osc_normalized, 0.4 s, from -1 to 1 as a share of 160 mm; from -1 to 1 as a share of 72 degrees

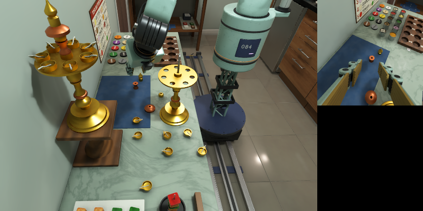R 431 -639 206, -58 -21 -79, -34 94 1, 52. Camera 1197 -565 726, -71 2 -70, 3 100 1

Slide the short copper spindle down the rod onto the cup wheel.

[-0.351, -0.119, -0.416, -0.003, -0.003, -0.087, 0.41]
